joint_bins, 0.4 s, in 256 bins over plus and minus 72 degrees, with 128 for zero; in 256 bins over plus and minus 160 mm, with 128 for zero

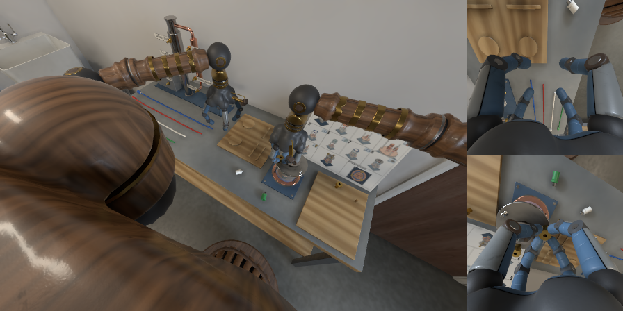R joints 10 89 -95 107 87 -85 24, 529 135 1024, 0 0 -100, 30 95 0, 22, tips 0 -21 177, 21 0 177, 0 21 177, -21 0 177. L joints 82 84 -89 121 85 -94 89, 534 449 1048, 0 0 -100, -64 -76 0, 84, tips 0 52 179, 52 0 179, 0 -52 179, -52 0 179. Torso joints 376. Camera 94 48 1610, 45 35 -82, 61 -79 0

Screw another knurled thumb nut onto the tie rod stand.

128 128 129 128 128 127 202 9 128 128 128 128 128 128 128 128 128 128 128 128 128 129 129 128 129 128 128 110 128 128 128 128 128 128 128 128 128 128 128 128 124
